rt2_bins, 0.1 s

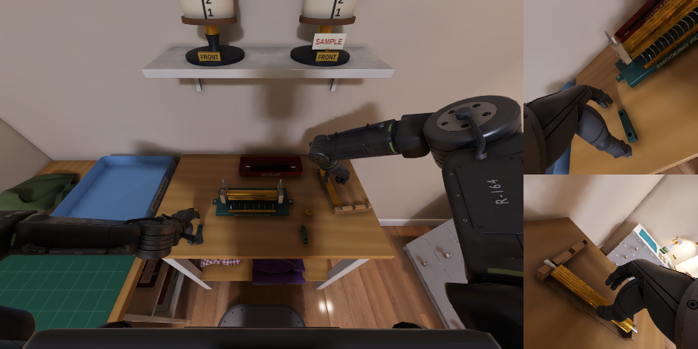R 557 -273 64, 0 0 -100, 11 -99 0, 36, tips 12 15 105, 20 63 105, 6 64 105, -9 34 55, -18 33 50. L 371 221 43, 0 0 -100, -100 -10 0, 74, tips 13 4 104, 20 -83 105, 5 -83 105, -8 -33 56, -18 -33 50. Base. Head 0 49. Camera 132 1 588, 66 0 -75, 0 -100 0

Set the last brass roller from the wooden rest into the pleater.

0 128 128 121 128 130 126 140 128 128 128 128 128 128 128 128 128 128 128 128 128 128 128 128 128 128 128 128 128 21 128 128 128 128 128 128 128 128 128 128 128 128 128 128 128 128 128 128 128 128
